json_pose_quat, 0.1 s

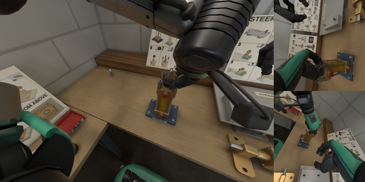R 441 -183 1121, 1 0 -100, 34 94 0, 26, tips 14 26 124, 24 67 125, 6 67 125, -10 40 66, -21 39 59. L 412 21 1043, 26 43 -87, -79 61 7, 17, tips 15 -31 124, 24 -63 126, 7 -62 126, -10 -40 66, -22 -39 59. Base. Head 24 36. Camera 154 36 1256, 63 33 -71, 40 -91 -7
{"right": {"position": [0.441, -0.183, 1.121], "rotation": [0.007, 0.170, 0.985, 0.001], "gripper": 0.026, "thumb": [0.014, 0.026, 0.124], "index": [0.024, 0.067, 0.125], "middle": [0.006, 0.067, 0.125], "ring": [-0.010, 0.040, 0.066], "little": [-0.021, 0.039, 0.059]}, "left": {"position": [0.412, 0.021, 1.043], "rotation": [0.216, -0.420, 0.870, 0.142], "gripper": 0.017, "thumb": [0.015, -0.031, 0.124], "index": [0.024, -0.063, 0.126], "middle": [0.007, -0.062, 0.126], "ring": [-0.010, -0.040, 0.066], "little": [-0.022, -0.039, 0.059]}, "base": [0.000, 0.000, 0.000], "head": [0.420, 0.630]}

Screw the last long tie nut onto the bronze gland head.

{"right": {"thumb": [0.015, 0.026, 0.124], "ring": [-0.010, 0.040, 0.065]}, "left": {"position": [0.411, 0.020, 1.044], "rotation": [0.206, -0.481, 0.838, 0.157], "gripper": 0.008, "thumb": [0.015, -0.035, 0.124], "index": [0.024, -0.060, 0.125], "middle": [0.007, -0.056, 0.125], "little": [-0.021, -0.039, 0.059]}}
